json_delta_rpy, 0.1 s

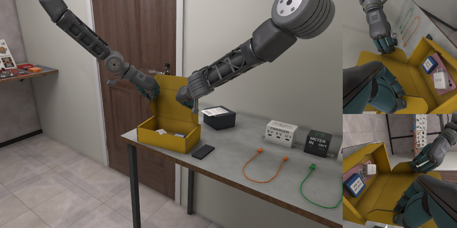R 69 -22 178, 76 -8 -65, 12 99 1, 0, tips 15 38 124, 21 50 125, 5 52 125, -12 52 122. L 72 174 180, 55 5 -83, -14 99 -3, 0, tips 15 -40 124, 22 -53 125, 4 -54 125, -12 -53 122. Base. Camera -846 -398 539, 82 42 -37, 46 -89 0

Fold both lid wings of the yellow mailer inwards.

{"right": {"position": {"x": 0.5, "y": 1.1, "z": -0.2}, "rotation": {"roll": 0.3, "pitch": -0.1, "yaw": -1.4}}, "left": {"position": {"x": -0.7, "y": -0.8, "z": -0.6}, "rotation": {"roll": 0.0, "pitch": 0.0, "yaw": 1.1}}}
